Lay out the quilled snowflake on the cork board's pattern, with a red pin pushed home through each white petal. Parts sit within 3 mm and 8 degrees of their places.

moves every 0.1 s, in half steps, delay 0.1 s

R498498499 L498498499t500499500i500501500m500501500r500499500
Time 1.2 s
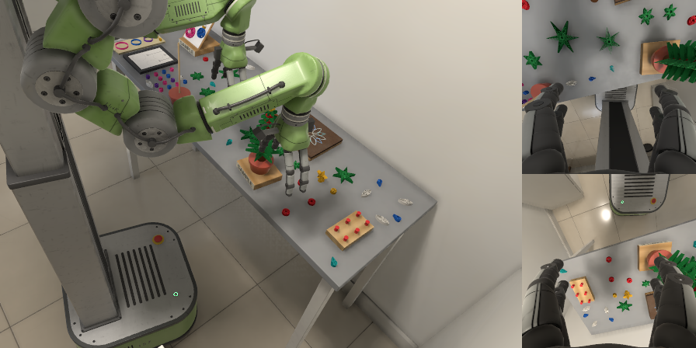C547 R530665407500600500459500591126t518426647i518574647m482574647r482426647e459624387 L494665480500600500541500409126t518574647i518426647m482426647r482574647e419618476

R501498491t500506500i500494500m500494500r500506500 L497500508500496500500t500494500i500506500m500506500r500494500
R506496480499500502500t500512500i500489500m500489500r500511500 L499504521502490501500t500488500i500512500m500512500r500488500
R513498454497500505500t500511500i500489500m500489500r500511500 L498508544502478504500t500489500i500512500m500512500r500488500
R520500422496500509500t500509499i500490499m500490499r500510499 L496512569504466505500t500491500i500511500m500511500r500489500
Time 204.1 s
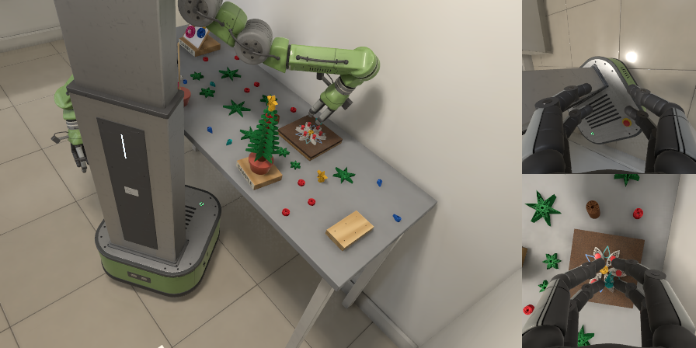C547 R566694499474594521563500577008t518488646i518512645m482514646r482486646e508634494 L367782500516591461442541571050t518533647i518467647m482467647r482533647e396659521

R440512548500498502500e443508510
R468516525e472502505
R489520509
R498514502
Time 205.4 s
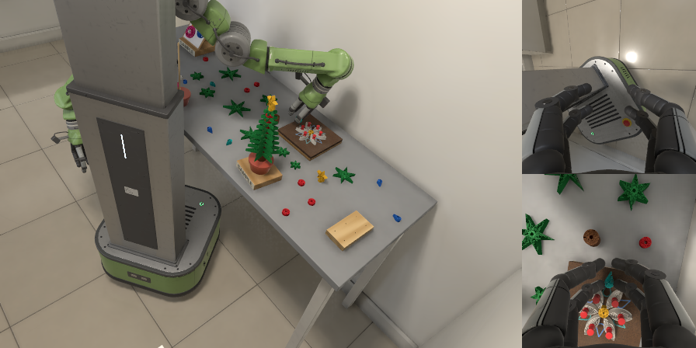C547 R554704508473594522562500579008t518488646i518512645m482514646r482486646e495640496 L367782500516591461442541571050t518533647i518467647m482467647r482533647e396659521

hold
R500500500
hold
hold
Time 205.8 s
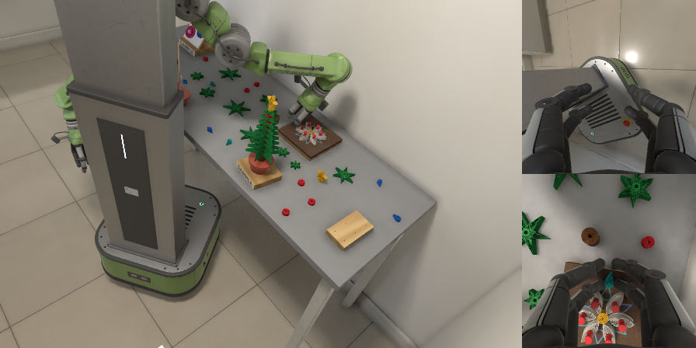C547 R554706508473594522562500579008t518488646i518512645m482514646r482486646e495640497 L367782500516591461442541571050t518533647i518467647m482467647r482533647e396659521

hold
hold
R500500500
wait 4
Rt500498500i500503500m500501500r500499500
Rt500495501i500505501m500503501r500497501
Rt500495501i500506501m500504501r500496501
hold
hold
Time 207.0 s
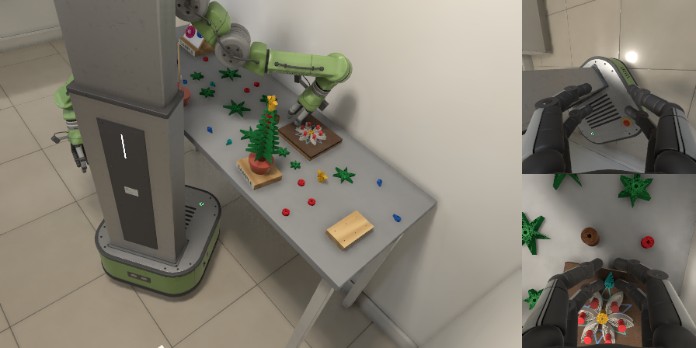C547 R554706508473594522562499579016t518484646i518516646m482516646r482483646e495640496 L367782500516591461442541571050t518533647i518467647m482467647r482533647e396659521

R497500506500506500500t500499500
R489498513500518500500
R484498520498526500500
R482498522500528500500
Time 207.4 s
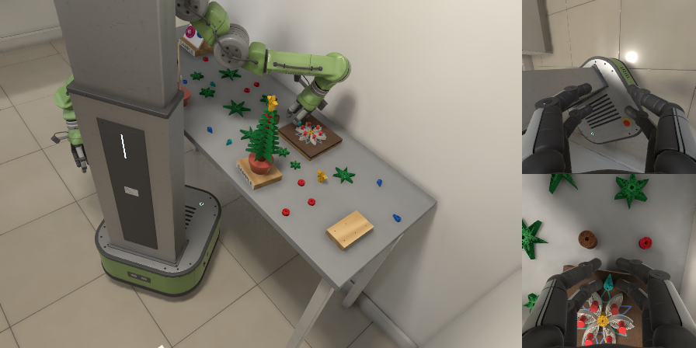C547 R554706510474594523566500575020t518482647i518518646m482518647r482482647e493641497 L367782500516591461442541571050t518533647i518467647m482467647r482533647e396659521

R486498518500522500500
hold
hold
hold
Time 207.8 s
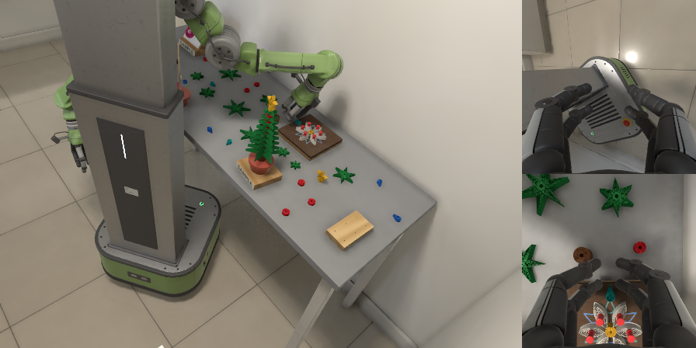C547 R551705513478594526577500564020t518482647i518518646m482518647r482482647e488642497 L367782500516591461442541571050t518533647i518467647m482467647r482533647e396659521

hold
Rt500503500i500498500m500497500r500503500
Rt500505500i500496500m500495500r500505500
Ri500496500m500495500r500505500
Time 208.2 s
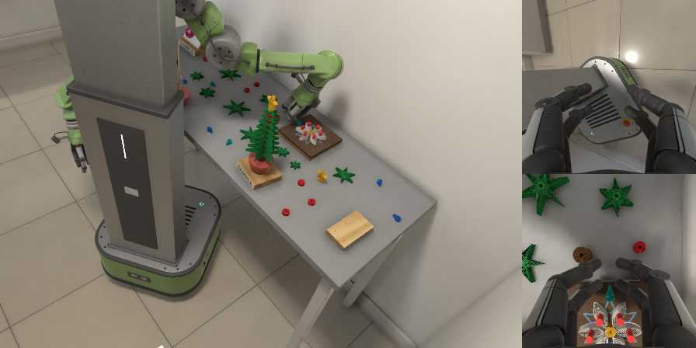C547 R551705513478594526577500564018t518483647i518517646m482517647r482483647e488642497 L367782500516591461442541571050t518533647i518467647m482467647r482533647e396659521

Rt500505500i500496500m500495500r500505500
Rt500504500i500495500m500496500r500505500
Rt500501500i500499500m500499500r500501500
Rt500502499i500497499m500496498r500504498
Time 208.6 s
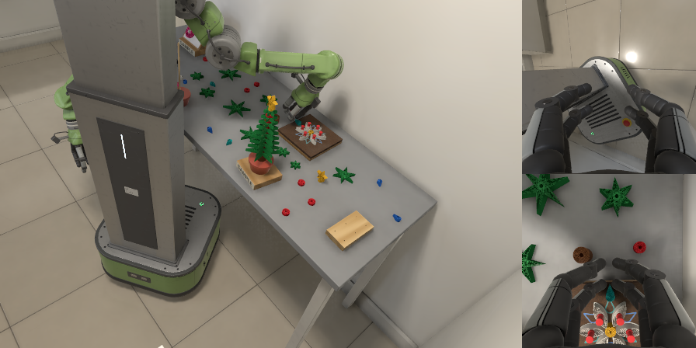C547 R551705513478594526577500564007t518489647i518512646m482511647r482489647e488642497 L367782500516591461442541571050t518533647i518467647m482467647r482533647e396659521

Rt500501500i500498500m500499500r500501500
Rt500502499i500497499m500496499r500504499
hold
R500500502i500498499
Rt500501500
hold
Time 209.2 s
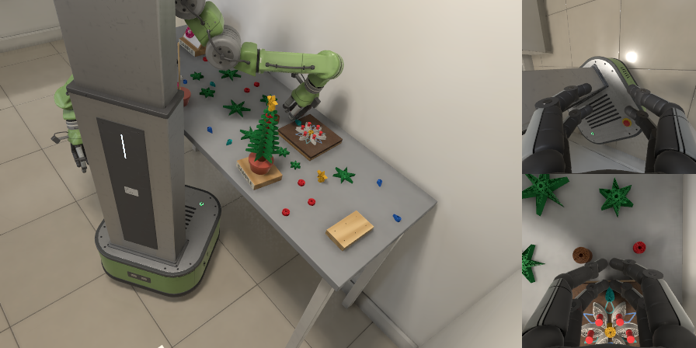C547 R551705513478594526577500564001t518491645i518509645m482507646r482492646e488642497 L367782500516591461442541571050t518533647i518467647m482467647r482533647e396659521

hold
R500498498t500499501i500501501m500502501r500498501
R505498493
R509500487
R512500481
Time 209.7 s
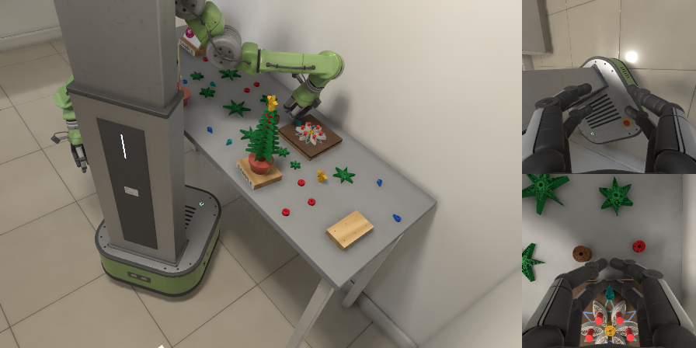C547 R552705512478594526577500564003t518491646i518509646m482509647r482491647e489642497 L367782500516591461442541571050t518533647i518467647m482467647r482533647e396659521

R514500479
R514500482
R513498487
R505500491
